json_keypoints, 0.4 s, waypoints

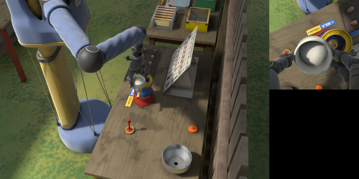R 545 -336 246, 0 -1 -100, 60 80 -1, 94, tips 0 -62 177, 15 55 178, -15 53 178. Base. Camera 699 -1681 1507, -9 70 -71, 100 9 -4
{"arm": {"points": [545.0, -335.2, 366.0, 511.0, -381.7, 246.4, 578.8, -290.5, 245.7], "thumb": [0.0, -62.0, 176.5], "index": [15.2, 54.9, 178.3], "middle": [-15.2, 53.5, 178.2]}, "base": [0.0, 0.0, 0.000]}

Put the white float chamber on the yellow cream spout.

{"arm": {"points": [572.6, -267.3, 358.3, 545.6, -308.8, 238.4, 599.8, -226.4, 238.3], "thumb": [0.0, -47.4, 176.6], "index": [15.2, 43.0, 178.0], "middle": [-15.2, 41.7, 177.8]}}
